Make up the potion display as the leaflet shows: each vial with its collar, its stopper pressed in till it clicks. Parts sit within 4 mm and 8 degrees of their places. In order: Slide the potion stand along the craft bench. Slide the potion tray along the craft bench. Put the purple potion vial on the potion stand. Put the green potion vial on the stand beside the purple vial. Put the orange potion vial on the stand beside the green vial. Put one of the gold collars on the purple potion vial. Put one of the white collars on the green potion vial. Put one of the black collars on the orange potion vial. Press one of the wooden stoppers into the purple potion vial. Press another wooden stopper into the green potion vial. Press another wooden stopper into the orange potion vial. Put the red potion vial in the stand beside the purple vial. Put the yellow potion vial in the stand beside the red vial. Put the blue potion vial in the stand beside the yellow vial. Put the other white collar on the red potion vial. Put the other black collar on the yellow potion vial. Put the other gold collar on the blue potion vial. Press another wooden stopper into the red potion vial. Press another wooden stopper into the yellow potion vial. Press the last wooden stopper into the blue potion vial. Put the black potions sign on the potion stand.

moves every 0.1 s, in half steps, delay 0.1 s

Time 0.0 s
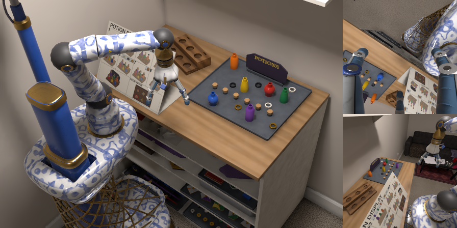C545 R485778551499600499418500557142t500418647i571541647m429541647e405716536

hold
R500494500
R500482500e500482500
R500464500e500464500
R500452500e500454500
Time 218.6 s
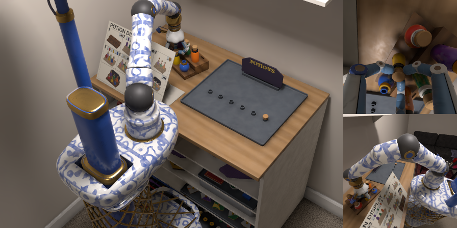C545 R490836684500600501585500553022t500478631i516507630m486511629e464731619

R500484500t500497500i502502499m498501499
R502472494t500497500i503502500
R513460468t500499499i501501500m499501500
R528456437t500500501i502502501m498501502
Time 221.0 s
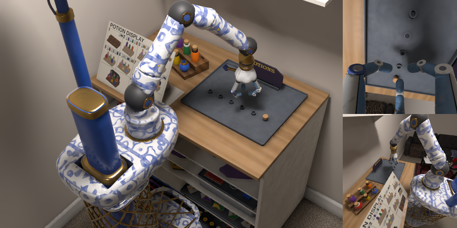C545 R565828595499600500585501553035t500474632i522513633m478513632e501712582

R583540439
R574552447500502497500
R553558464
R528554481500500497500
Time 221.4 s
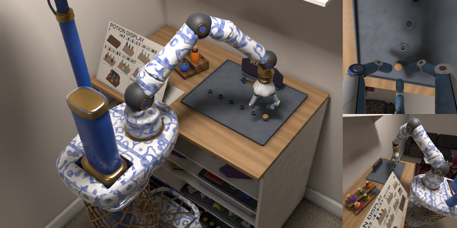C545 R581837583499600499585501553035t500474632i522513633m478513632e516723578

R510532493
R501512498
hold
hold
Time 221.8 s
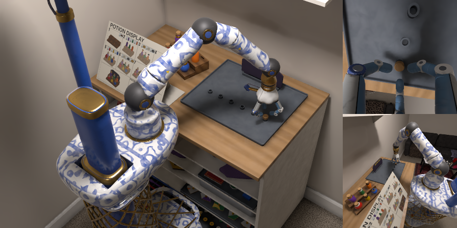C545 R584843581500600499585501553035t500474632i522513633m478513632e520728578

R503514500
R504530498
R503536500503500500500
R502530501
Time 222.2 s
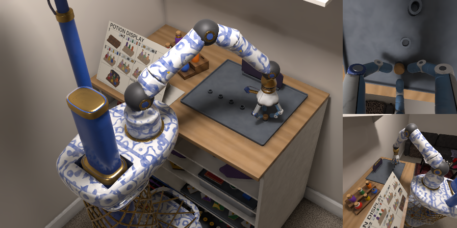C545 R584847581500600499585501553035t500474632i522513633m478513632e522730578

R500516500
R500506500
hold
hold
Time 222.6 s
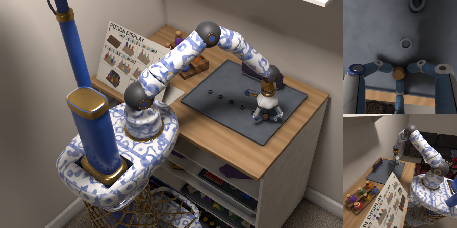C545 R584851581500600500585500553035t500474632i522513633m478513632e524732577

R500498500t500504500i498499500m502499500
Rt500506500i496497500m504498500
hold
Rt500504500i496497500m504498500
Rt500503500i495498500m504497500
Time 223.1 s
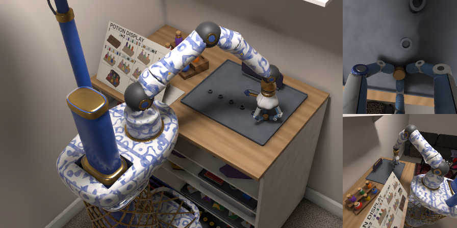C545 R584851581500600500585500553028t500479632i520511633m481511632e523732577

Rt500497500i495498500m504497500
Rt500497500i495498500m499500500
Rt500500499i499500499m501499499
Rt500508497i493496495m508496495
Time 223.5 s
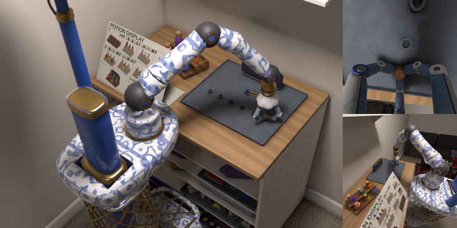C545 R584850581500600500585500553023t500478633i515509633m483509633e523732577

Rt500512494i488493490m515492490
Rt500511494
hold
Ri488493491
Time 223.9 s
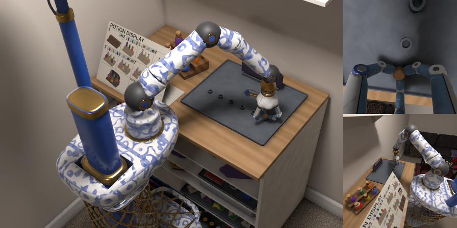C545 R584851581500600500585500553020t500481632i514508632m485509632e523732577

R500498500
R499494502
R491478506
R480464515
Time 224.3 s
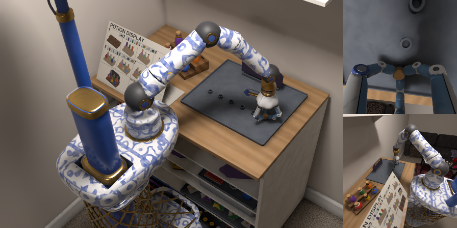C545 R584850581500600500585500553020t500481632i514508632m485509632e523732577

R452468537t500511494i486492490m514491490
R427480554t500509494i488493491m512492491e448462534
R413488563
R411488566
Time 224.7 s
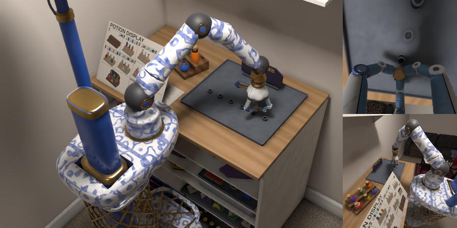C545 R572844589501600500585499553020t500481632i514508632m485509632e515724581

R412490565
R412490565
R411490566t500511494i486492490m514491490
R411490566t500509494i488493491m512492491
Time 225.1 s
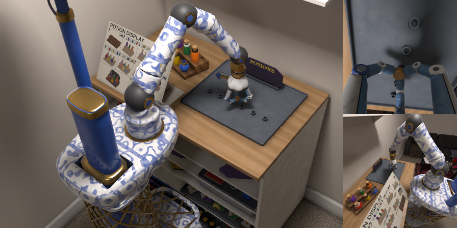C545 R554842603501600500585499553020t500481632i514508632m485509632e503717588

R412490568
R416488570500498503500
R417488571i488493492
R417488571
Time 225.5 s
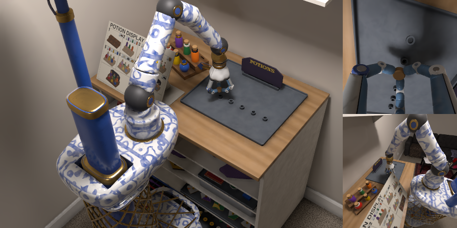C545 R535839618501600500585500553020t500481632i514508632m485509632e490713593

R419486572
R423486577
R426484580e445504529
R429484582
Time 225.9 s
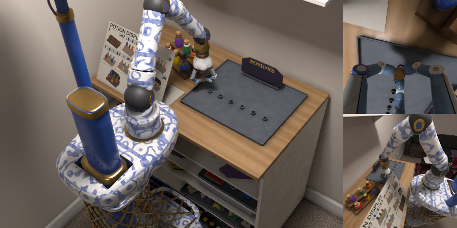C545 R518836634501600500585500553020t500481632i514508632m485509632e479711598

R436482587
R443480590
R451476596
R457478595t500511493i486493490m514491489
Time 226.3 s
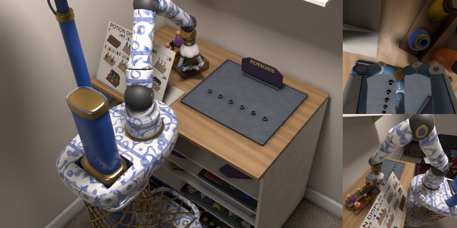C545 R505832653501600500584500554020t500481632i514508632m485509632e469714604

R469488574t500510494i487494491m513491490
R481498550t500512493i485492490m515490489
R491500526t500513492i483491488m517489487
R497500508500500500500t500509494i488494492m513492491
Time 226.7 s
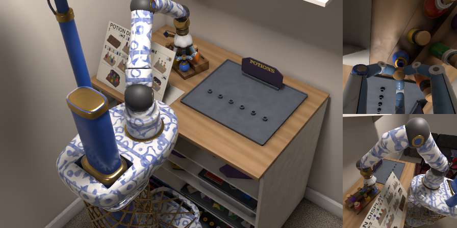C545 R500830668500600499584500554020t500481632i514509632m485509632e465719610

hold
R501500498502500501500
hold
hold
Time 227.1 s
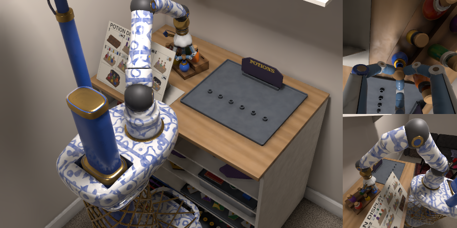C545 R499831668500600500584500554020t500481632i514509632m485509632e465720611

hold
R500504500
R502508501
R502510501
R500510500
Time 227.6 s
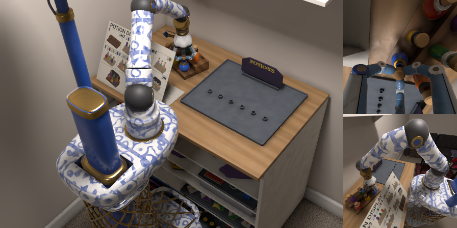C545 R500831668500600500584500554020t500481632i514509632m485509632e465720611

R500510500
R500510500
R500510500
R500510500
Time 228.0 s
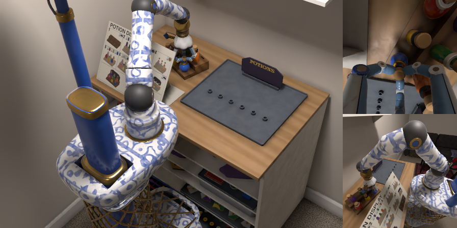C545 R500834668500600500585500553020t500481632i514509632m485509632e466721612

R500510500
R500510500
R500510500
R500512500t500510494i487494491m514491490
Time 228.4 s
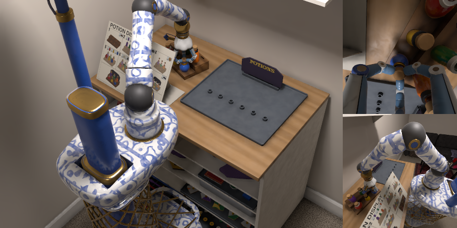C545 R500836668500600500585500553020t500481632i514509632m485509632e466722613

R500516500t500512493i485493490m515491489
R500518500t500512494i484492490m516490489
R500520500t500513493i484492489m517490488
R500524500i484490488
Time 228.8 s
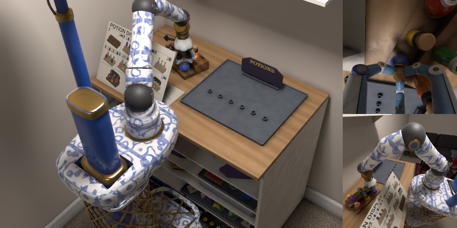C545 R500836668500600500585500553018t500482630i513509630m486509630e466723613

R500528500
R500528500
hold
R502502501
